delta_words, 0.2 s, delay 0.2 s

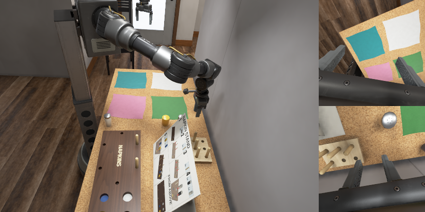R 263 752 842, -1 100 0, -6 0 100, 42. L -86 487 1547, 0 100 0, 84 0 -54, 110. Base. Camera 934, 4 65 76, 100 -6 0

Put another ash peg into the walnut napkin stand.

R right 41 down 23 near 67 cw 1 L near 1 B500500500
